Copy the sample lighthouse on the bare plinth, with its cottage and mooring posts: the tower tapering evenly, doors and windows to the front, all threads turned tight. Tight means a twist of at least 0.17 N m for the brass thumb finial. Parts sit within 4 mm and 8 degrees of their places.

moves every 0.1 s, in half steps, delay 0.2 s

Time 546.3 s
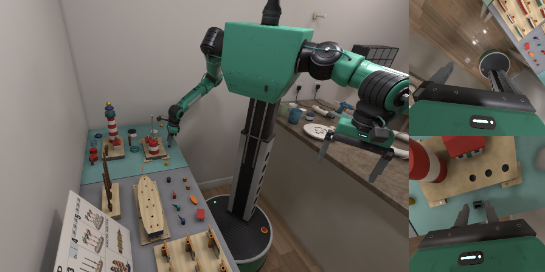C530 R459690546480598495474500597038e525597613 L601585364500600501418500557110e687549392

R500512500
R500504500499500501497
hold
hold
hold
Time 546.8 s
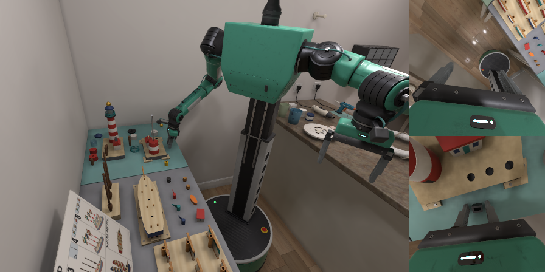C530 R459694546480598495474500597035e526599611 L601585364500600501418500557110e687549392

R500500503500500500480
hold
hold
hold
hold
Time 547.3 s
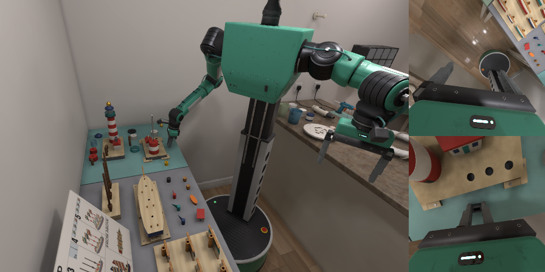C530 R459694546480598495474500597022e526599611 L601585364500600501418500557110e687549392

hold
R500490500
R499476501
R490456499
R476440497500498500500
R451432491500494500500
R429432483499492499500e420484516
R410436477499492499500
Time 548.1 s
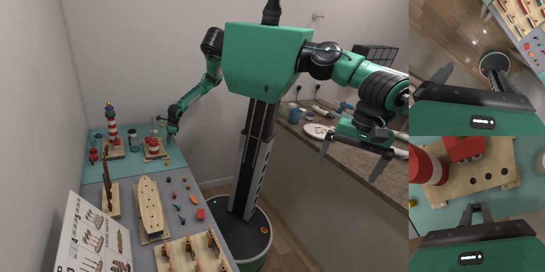C530 R457686545479598494474500596022e524597614 L601585364500600501418500557110e687549392

R404444477500490500500
R414454481500490500500
R430464484500492500500
R454484491
R476502494
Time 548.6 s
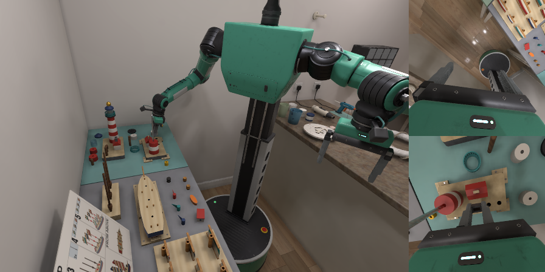C530 R437672540480598493467500594022e502594615 L601585364500600501418500557110e687549392

hold
R499502501
hold
hold
R501506501500498500500
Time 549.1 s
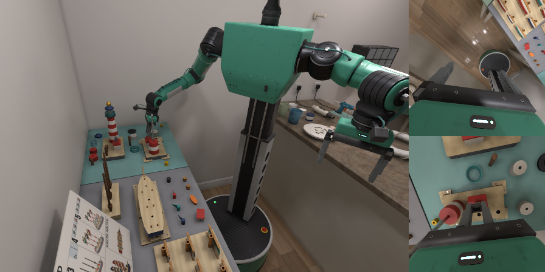C530 R429670538481598492464500593022e496595613 L601585364500600501418500557110e687549392

R501512501
R501514501
R500514503
R500516503
R501516501
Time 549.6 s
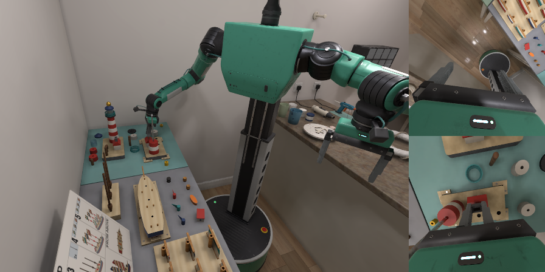C530 R429672538481598492464500593022e496595613 L601585364500600501418500557110e687549392

R501516501
R501514501
R501508501
hold
hold
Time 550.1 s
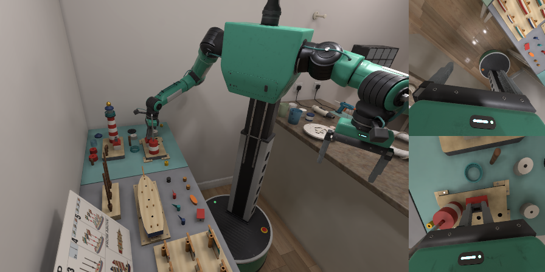C530 R429676538481598492464500593022e496597611 L601585364500600501418500557110e687549392

R501500501500500500512
hold
hold
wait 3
R500488503
R499474501
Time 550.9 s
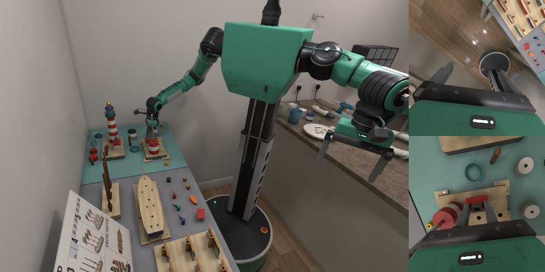C530 R429676538481598492464500593034e496597611 L601585364500600501418500557110e687549392

R484460488499494501500
R462456473499486501500
R430470452497474503500
R405488435497468506500
R391498427497464506500
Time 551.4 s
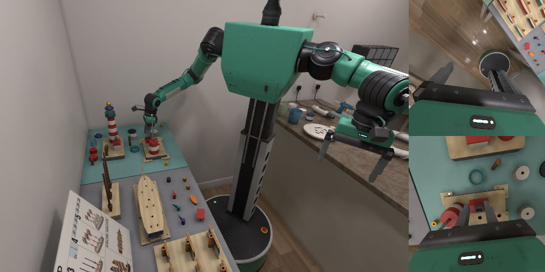C530 R425669535480598491459500591034e492595612 L601585364500600501418500557110e687549392

R391498427496464504500
R392496425495464506500
R395498425495462506500
R396504426495462506500
R395512428495464506504
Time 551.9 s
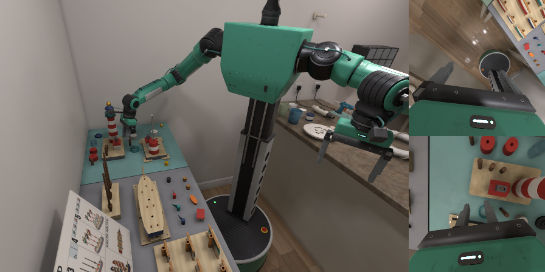C530 R398668516481596482433500574034e465594598 L600585364500600501418500557110e687549392

R396524426493464505500
R402536429493466505500
R422548440494472503500
R446552453497480503500
R469544469497488503500
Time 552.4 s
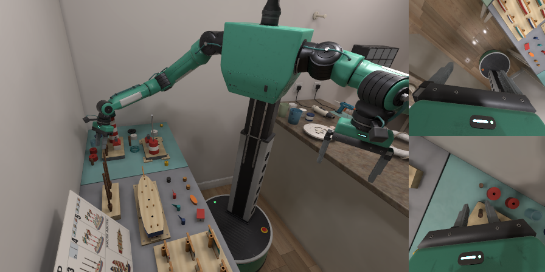C530 R371673497485595471413501549038e448598572 L601585364500600501418500557110e687549392

R488532484
R500518494
hold
hold
hold
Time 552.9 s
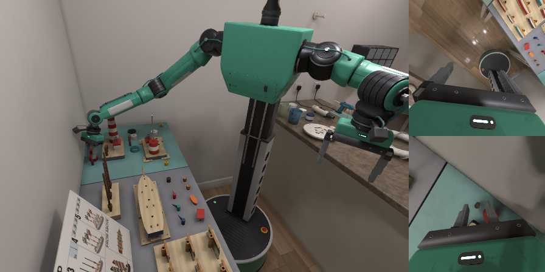C530 R362683489487594468408501540038e445601554 L601585364500600501418500557110e687549392

hold
hold
hold
R503498500
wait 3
R500504503500500500494
R500512503501500501489
R501522501
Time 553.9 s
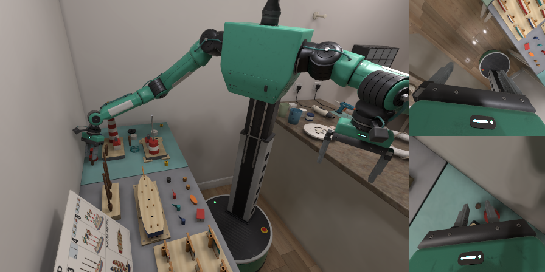C530 R363683489486594468408500540038e445602554 L601585364500600501418500557110e687549392

R501528501
R501526501
R503518503
R500508503
R500502503500500500497
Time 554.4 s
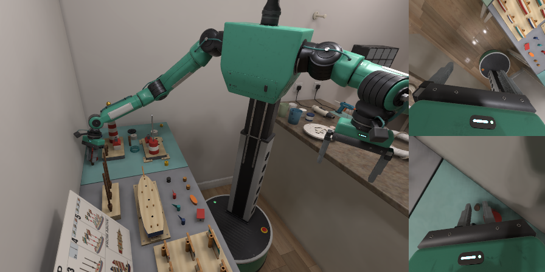C530 R363688489486594469408500540027e445603550 L601585364500600501418500557110e687549392

R501498501
hold
hold
R501498501500500500484
hold
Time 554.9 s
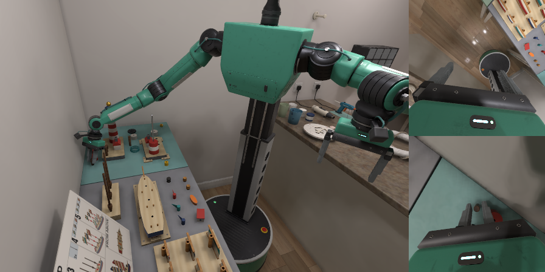C530 R363690489486594469408500540024e445603549 L601585364500600501418500557110e687549392

hold
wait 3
R503486503
R504470504
R510444509
R522426517
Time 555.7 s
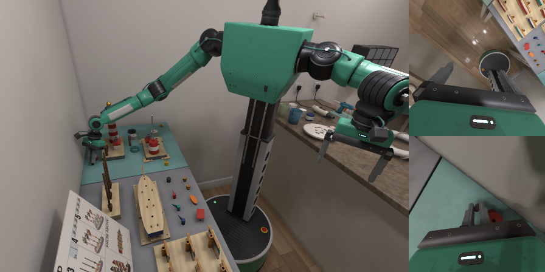C530 R363690489486594469408500540013e445603550 L601585364500600501418500557110e687549392

R545412531
R567410543
R581414550
R590420556e530450615
R597436560e538448609
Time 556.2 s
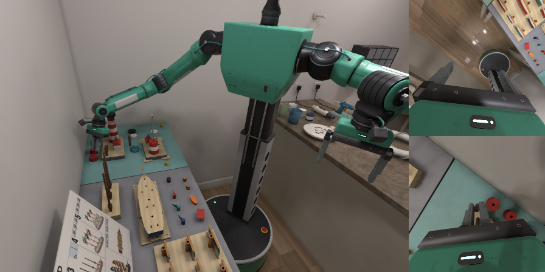C530 R371671495485594469408499540013e447597572 L601585364500600501418500557110e687549392

R605450564e548448604
R609466568e560458594
R612476570e576470586
R612488570
R613496572
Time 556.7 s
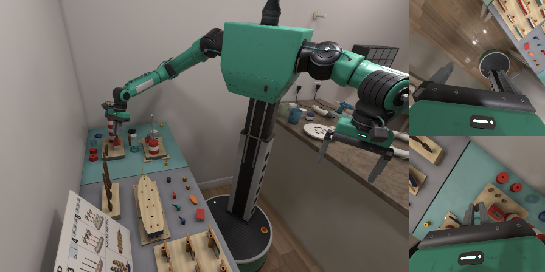C530 R396656510486594469408499540013e459584600 L601585364500600501418500557110e687549392

R613502572
R612504573e618490557
R608516569e649524536
R602534567e661542515
R583566552e626538499
